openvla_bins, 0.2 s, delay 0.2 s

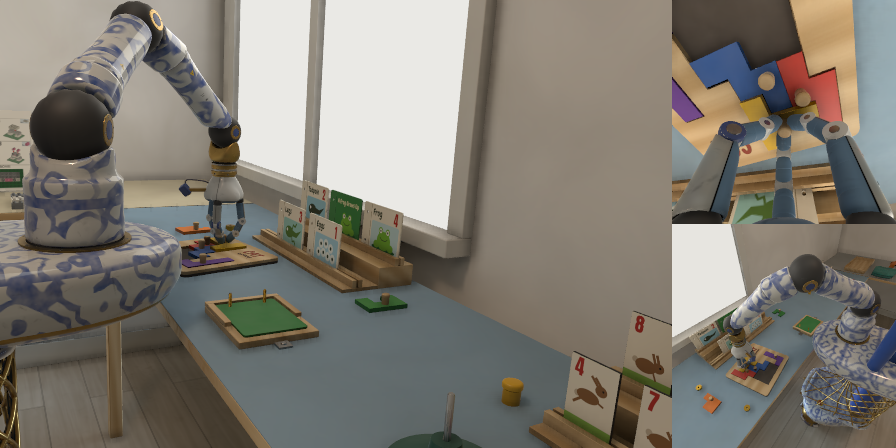R -270 31 1469, -6 97 22, 18 -20 96, 8, tips 0 -11 146, 11 7 145, -11 6 146. Base. Camera 1127, 6 -98 -21

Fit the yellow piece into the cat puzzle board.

128 128 128 128 128 128 0 128 128 128 128 128 128 128 128 128 128 128 128
